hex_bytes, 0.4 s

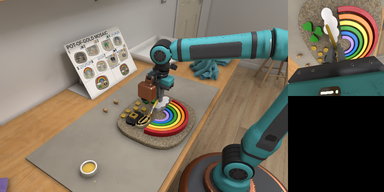R 79 543 773, 0 100 -1, 83 0 -55, 10. Camera 645, 1 57 82, 100 -2 0

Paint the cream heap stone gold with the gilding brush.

7CF80E8037FE819804F11
